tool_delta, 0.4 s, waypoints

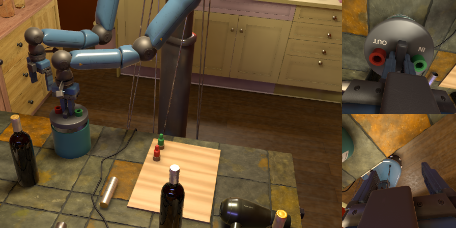R -523 887 1442, 0 100 0, -82 0 57, 94. L -362 884 1240, 0 100 0, 99 0 -17, 18. Base. Camera 1072, 3 58 82, 100 -5 0

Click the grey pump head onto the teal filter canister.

R500500500 L500500518500500500482 B500500500
